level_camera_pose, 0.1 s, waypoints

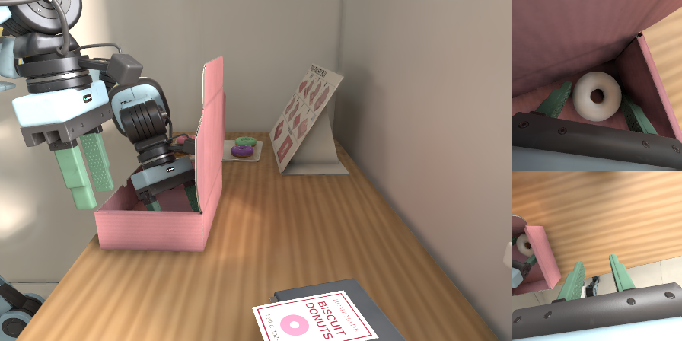R -193 178 409, 14 99 0, -3 0 -100, 40. L -137 346 630, 35 90 -27, -59 -1 -81, 79. Base. Camera 368, 0 35 94, 100 0 0
R452544352514599500497500400040 L466586407535590473441499419079 B500500500

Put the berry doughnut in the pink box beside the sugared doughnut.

R452544352513599500497500400040 L466583407536589473441499419079
